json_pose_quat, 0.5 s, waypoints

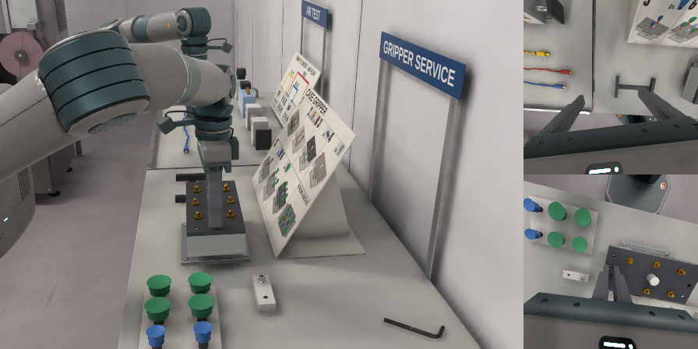R 530 -85 114, 0 0 -100, -16 99 0, 10. L 467 400 162, -1 0 -100, 30 -95 0, 127. Base. Camera 571 -1010 584, 5 92 -38, 100 -5 1
{"right": {"position": [0.530, -0.085, 0.114], "rotation": [0.001, 0.078, -0.997, 0.000], "gripper": 0.010}, "left": {"position": [0.467, 0.400, 0.162], "rotation": [0.001, -0.989, -0.150, 0.002], "gripper": 0.127}, "base": [0.000, 0.000, 0.000]}

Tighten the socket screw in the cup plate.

{"right": {"position": [0.532, -0.085, 0.113], "rotation": [-0.001, -0.531, -0.847, -0.001], "gripper": 0.000}}
